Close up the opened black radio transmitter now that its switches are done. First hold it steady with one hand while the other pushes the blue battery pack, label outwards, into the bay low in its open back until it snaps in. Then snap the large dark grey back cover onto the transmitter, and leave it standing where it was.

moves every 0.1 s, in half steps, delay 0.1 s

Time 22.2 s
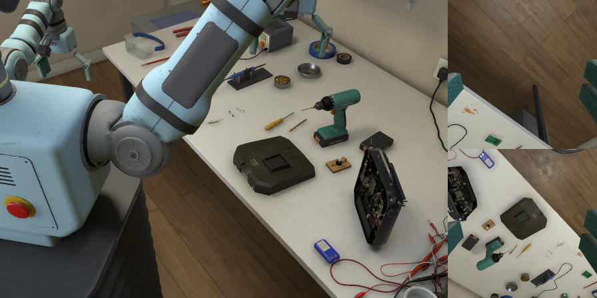C543 R531619448500600500402500517120e515555391 L389683520500600500402500518120e379638462

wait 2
R508498501504500499500
R520496503510500500500
R532494503516500501500
R545494504523500501500
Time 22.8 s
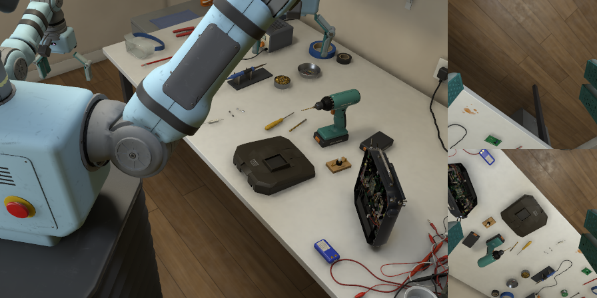C543 R533619449500600503402499517120e516556389 L389683520500600500402500518120e379638462

R559494506530500500500
R568494507534500499500
R574498510538500497500
R580506511541498495500
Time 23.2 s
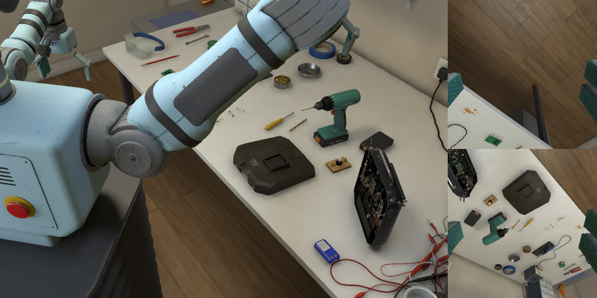C543 R545617450498597525402494517120e526563379 L389683520500600500402500518120e379638462

R584522505536496491500
R587548493524492485500
R584578485512488479500
R574600490503486473500
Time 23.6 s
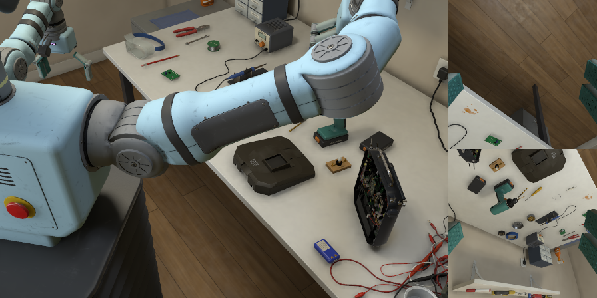C543 R564623450501587549401495511120e538583368 L389683520500600500402500518120e379638462

R561614502496486471500
R543614521494484472500e512634526
R524614539495484469500e501646549
R505608561495486469500
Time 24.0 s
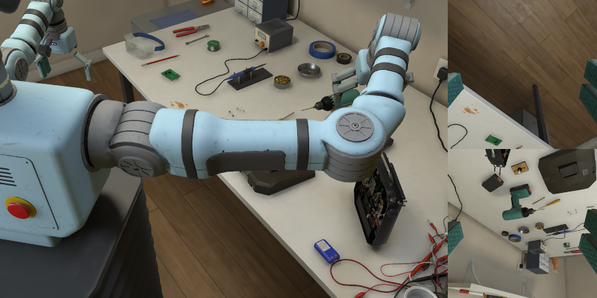C543 R577646450510586550401513498120e545612370 L389683520500600500402500518120e379638462

R491594572493494478500
R483580577494512489500
R472570580495536504500
R458556581496556518500
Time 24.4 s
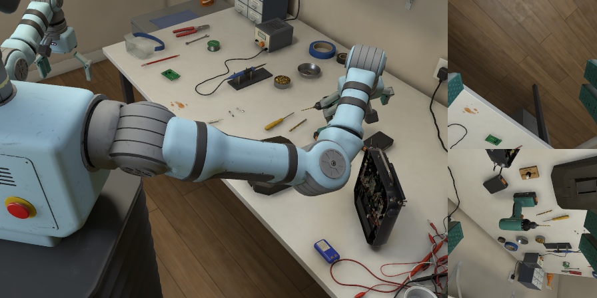C543 R577668465520586547404526493120e539639388 L389683520500600500402500518120e379638462

R439542582495572531500
R421528578495582536500
R411512571494582532500
R410494559492572526500
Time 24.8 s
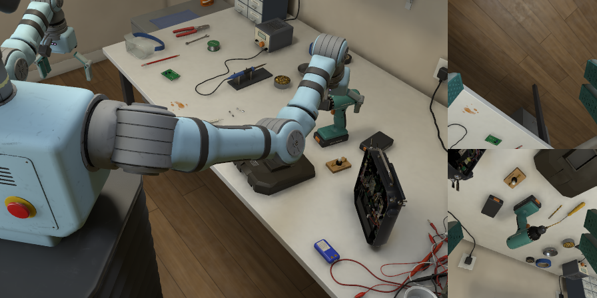C543 R565678482520592533409505541120e524645415 L389683520500600500402500518120e379638462

R409482552490560520500
R417476542491550512500
R430474530492540506500
R444474522494530505500
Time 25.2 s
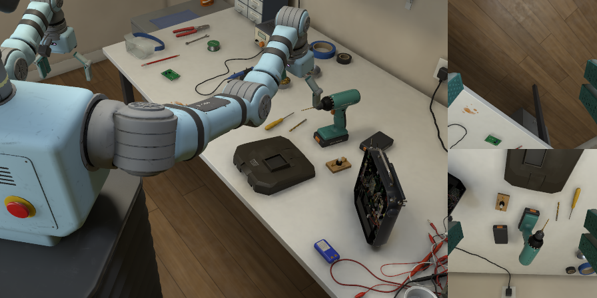C543 R546676494518597517438498579120e509637433 L389683520500600500402500518120e379638462

R459478515496520501500
R474484509497512500500
R488492504
hold
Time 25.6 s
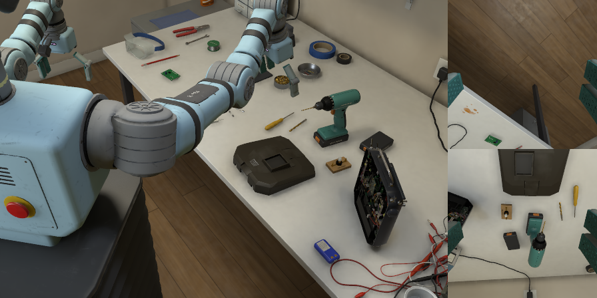C543 R536671498520597510453500588120e503632439 L389683520500600500402500518120e379638462

hold
hold
hold
R500502500
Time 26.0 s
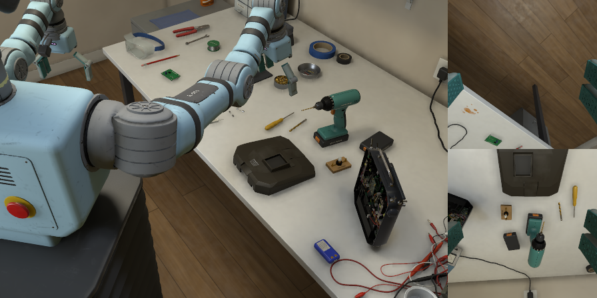C543 R536671498520598510453500588120e502632439 L389683520500600500402500518120e379638462

R500506500 L499506498
R500514500e500514500 L499514498e500516500
R500524500e500526500 L500524500e500526500
R500534500e500538500 L500534500e500538500
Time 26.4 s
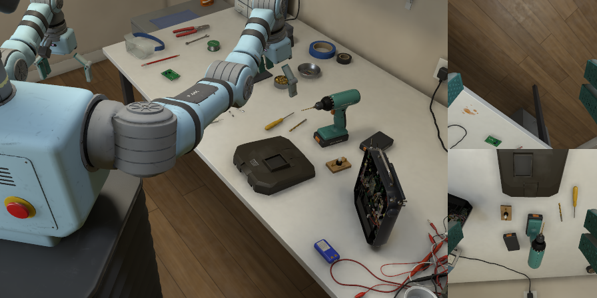C543 R536673498519598510453500588120e502634439 L389686520500600500402500518120e379641462

R500540500e500542500 L501540502e500542500
R500550500e500548500 L500550500e500546500
R500548500e500544500 L500548500e500544500
R499544498e500542500 L499544498e500544500
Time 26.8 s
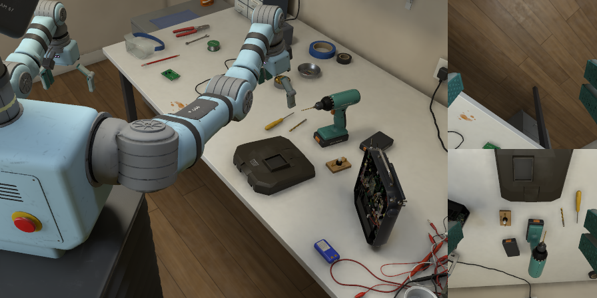C543 R536682498519598510453500588120e502642439 L389694520500600500402500518120e379648462

R499536498e500538500 L500538500e500540500
R500538500e500540500 L500540500e500540500
R500540500e500540500 L500540500e500542500
R500542500e500542500 L499542498e500544500
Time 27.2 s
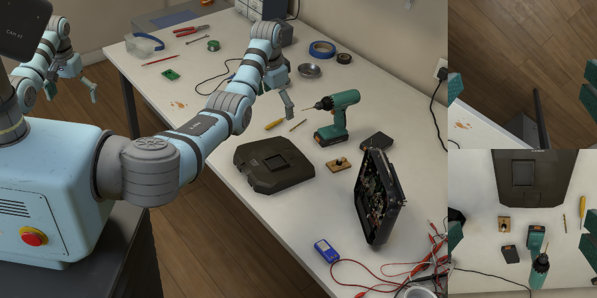C543 R536691498519598510453500588120e502651439 L389704520500600500402500518120e379657462

R500540500e500540500 L500540500e500542500
R500540500e500540500 L500540500e500540500
R499538498e500538500 L500538500e500540500
R499538498e500540500 L499538498e500540500
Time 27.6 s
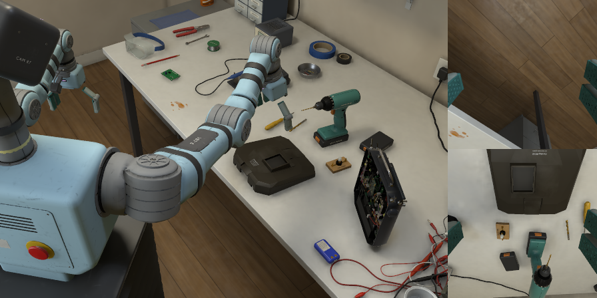C543 R536701498519598510453500588120e502661439 L389713520500600500402500518120e379666462

R500538500e500538500 L499538498e500540500
R500538500e500538500 L500538500e500538500
R500538500e500538500 L500538500e500538500
R500536500e500538500 L500536500e500538500
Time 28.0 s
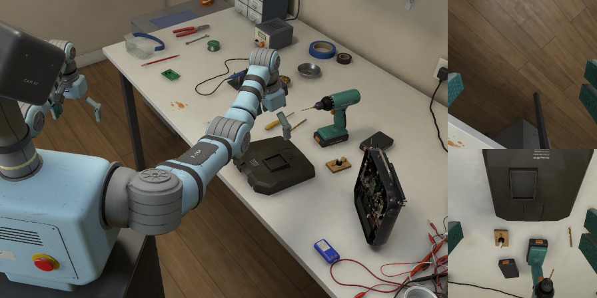C543 R536709498519598510453500588120e502669439 L389722520500600500402500518120e379675462

R499536498e500538500 L500538500e500540500
R499538498e500540500 L500538500e500540500
R502542499e500540500 L502540499e500542500
R502540499e500540500 L502540499e500542500
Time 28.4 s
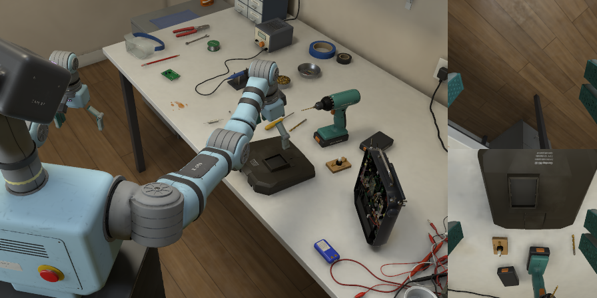C543 R536718498519598510453500588120e502678439 L389730520500600500402500518120e379684462

R500540500e500540500 L500540500e500540500
R500538500e500538500 L500536500e500538500
R500530500e501534502 L499530498e500536500
R500518500e501524502 L499520498e500528500
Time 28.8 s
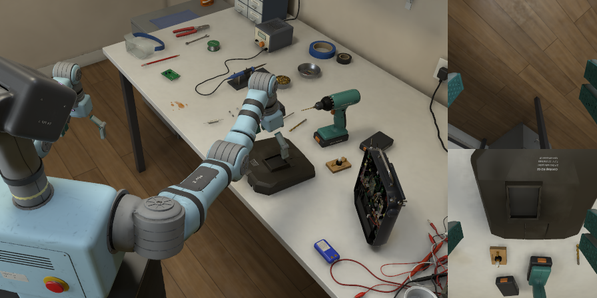C543 R536727498519598510453500588120e502687439 L389739520500600500402500518120e379693462

R499508498e501512502 L500510500e498514501
hold
hold
hold
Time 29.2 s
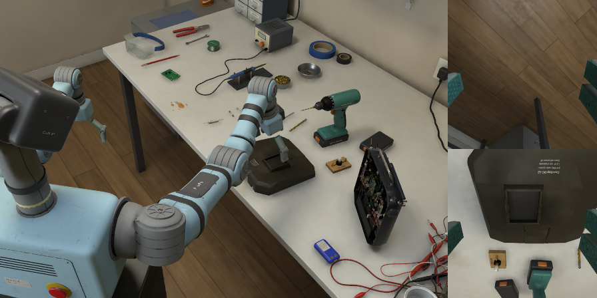C543 R536729498519598510453500588120e502690439 L389742520500600500402500518120e379696462

hold
R500504500500500500468
R501512502
R504522502
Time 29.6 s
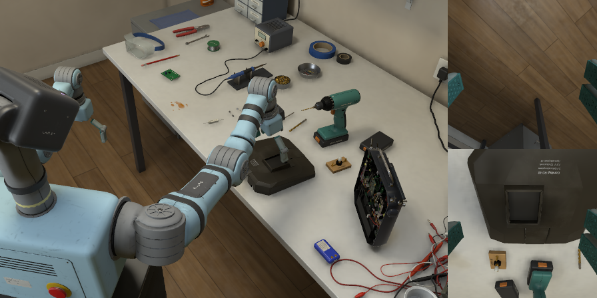C543 R536730498519598510453500588116e502690439 L389742520500600500402500518120e379696462

R505526504
R505526504502502499500
R504528505
R504528505
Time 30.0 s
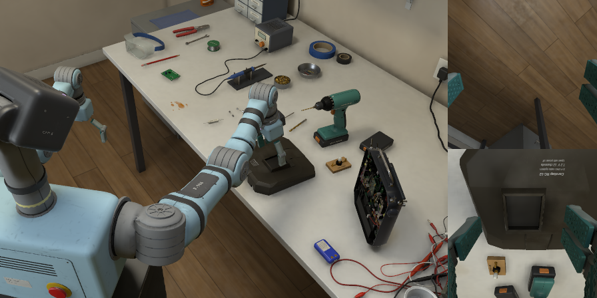C543 R537736499520598510454500589088e502691439 L389742520500600500402500518120e379696462

R505526504
R505524504
R505522504
R505520504
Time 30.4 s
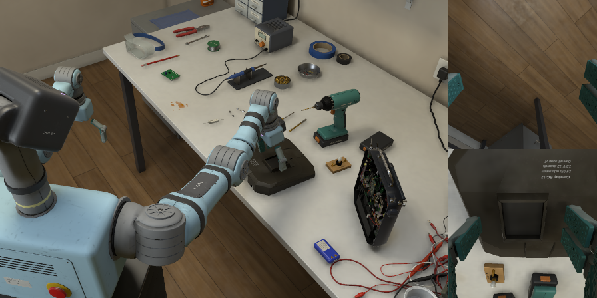C543 R538742500520598510454500589088e502690439 L389742520500600500402500518120e379696462

R504518502
R504516502
hold
R501502502
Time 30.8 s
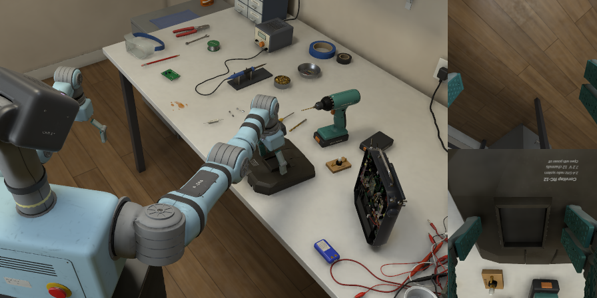C543 R539745500520597510454500589088e502688440 L389742520500600500402500518120e379696462

hold
hold
R499500498500500500460
R499500498500500500460
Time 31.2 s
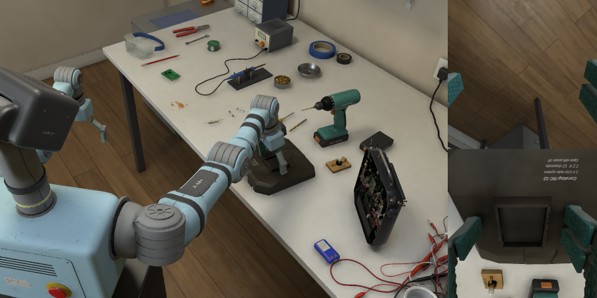C543 R539745500520597510454500589088e502688440 L389742520500600500402500518120e379696462

R500500500500500500460
R500500500500500500460
R500506500500500500490
R500506500500500500490
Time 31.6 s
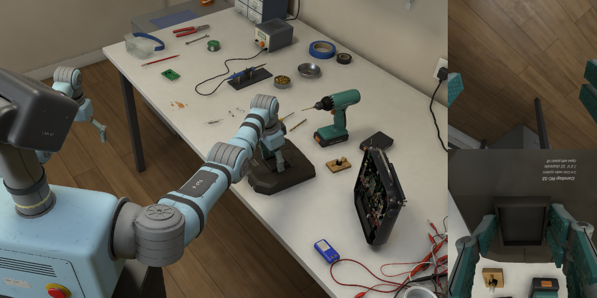C543 R539745500520597511454500589056e502688440 L389742520500600500402500518120e379696462

R500506500500500500490
R500506500500500500490
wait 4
R500488500500498500500
R502472499500494500500
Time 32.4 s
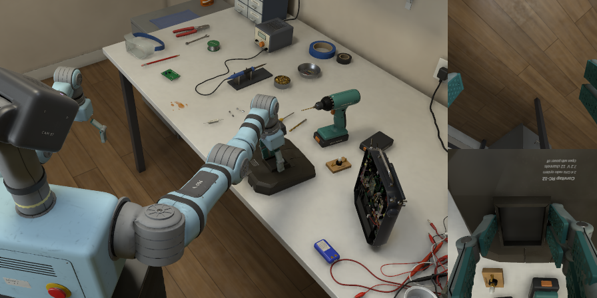C543 R539745500520597511454500589056e502689439 L389742520500600500402500518120e379696462

R506476488500482500500
R508488477500472500500
R511498472500466500500 L499498498
R519502471498464501500
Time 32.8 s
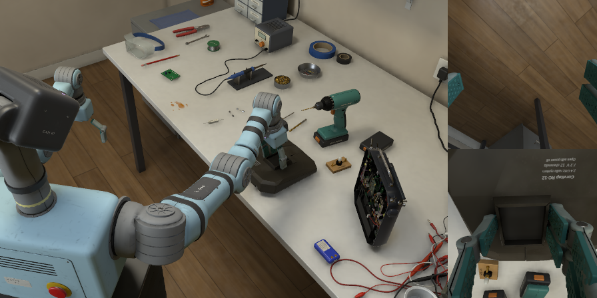C543 R540741498519597514443499582055e504695436 L389742520500600500402500518120e379696462

R526500471498464501500
R529498471500464500500
R529500469500464500500
R529500469500464500500
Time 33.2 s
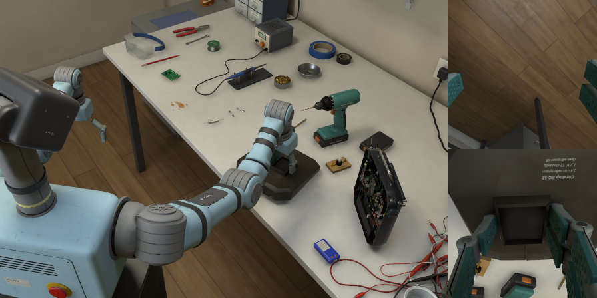C543 R545741492514597518422500563055e511701429 L389742520500600500402500518120e379696462

R529498469500464500500
R529498469500466500500
R526496468500466500500
R526498471499470498500
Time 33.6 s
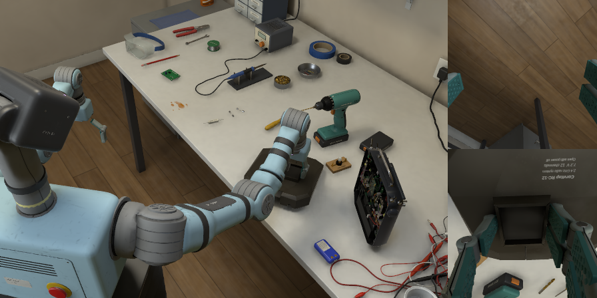C543 R551741485509597521408499539055e518703423 L389742520500600500402500518120e379696462

R519508479499480498500
R510516487500488500500
R504520495500494500500
R500518497
